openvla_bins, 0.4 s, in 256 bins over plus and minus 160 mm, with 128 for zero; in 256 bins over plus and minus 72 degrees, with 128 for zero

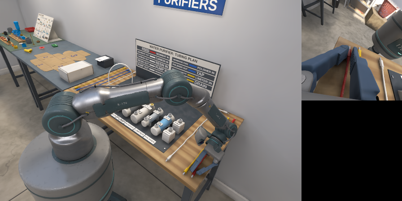R 194 315 806, -66 73 -19, -73 -56 39, 10. Base. Camera 727, 4 -82 -57

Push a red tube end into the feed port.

120 90 116 126 131 125 0 128 128 128
